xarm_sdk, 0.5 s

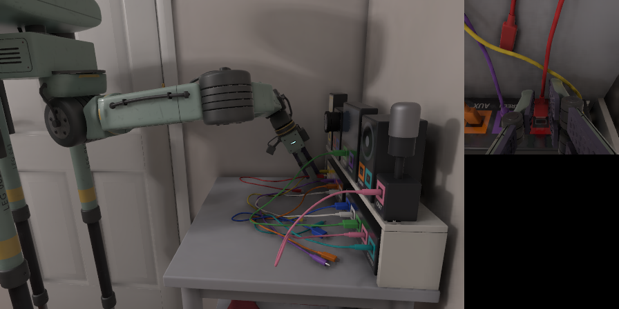R 774 270 51, 49 1 -87, -1 100 0, 15. Base. Camera 659 -620 350, -14 96 -26, 99 13 -4
arm.set_servo_cartesian([773.9, 270.3, 50.7, -180.0, 29.4, -179.3])
arm.set_gripper_position(105)
base.move(0.0, 0.0, 0.0)

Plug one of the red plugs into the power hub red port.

arm.set_servo_cartesian([782.4, 270.4, 50.5, -180.1, 29.8, -178.3])
arm.set_gripper_position(0)
base.move(0.1, 0.0, 0.0)
